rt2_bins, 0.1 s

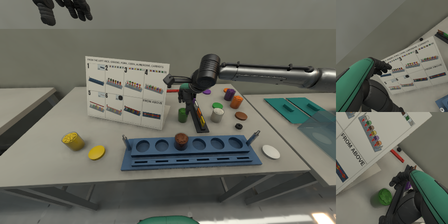R 531 -93 121, -1 -1 -100, 99 13 -1, 68, tips 15 5 124, 24 88 125, 7 88 125, -10 39 64, -21 39 58. L 443 174 427, 0 0 -100, -100 0 0, 96, tips 15 12 123, 21 -106 124, 4 -106 125, -13 -107 122, -28 -104 102. Base. Head -2 34. Camera 150 -4 436, 73 -3 -68, -4 -100 1

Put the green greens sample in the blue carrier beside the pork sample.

0 133 127 125 128 128 135 73 128 128 128 128 128 128 128 128 128 128 128 128 128 128 129 128 128 128 128 128 128 0 128 128 128 128 128 128 128 128 128 128 128 128 128 128 128 128 128 128 128 128
